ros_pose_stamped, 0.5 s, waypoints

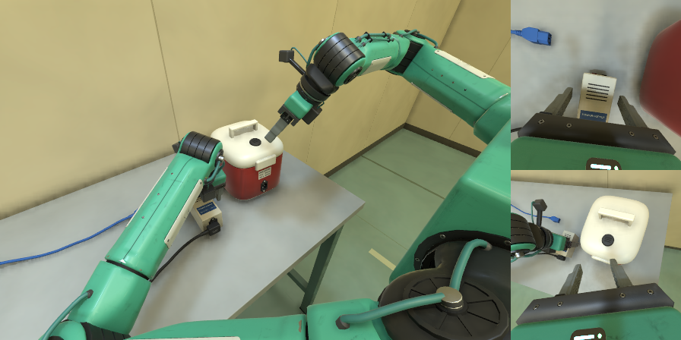R 508 33 247, 46 25 -85, 38 -92 -6, 54. L 585 219 53, 25 -3 -97, -11 -99 0, 88. Camera 141 416 555, 58 -51 -63, -64 -77 2
right_pose: {position: {x: 0.5076, y: 0.0329, z: 0.2467}, orientation: {x: -0.946, y: -0.182, z: -0.257, w: 0.080}}
right_gripper: {position: 0.0540}
left_pose: {position: {x: 0.5854, y: 0.2186, z: 0.0526}, orientation: {x: 0.991, y: -0.053, z: 0.126, w: 0.007}}
left_gripper: {position: 0.0879}

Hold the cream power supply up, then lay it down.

right_pose: {position: {x: 0.5077, y: 0.0328, z: 0.2467}, orientation: {x: -0.946, y: -0.181, z: -0.258, w: 0.080}}
left_pose: {position: {x: 0.5557, y: 0.2204, z: 0.1365}, orientation: {x: 0.991, y: -0.054, z: 0.125, w: 0.003}}
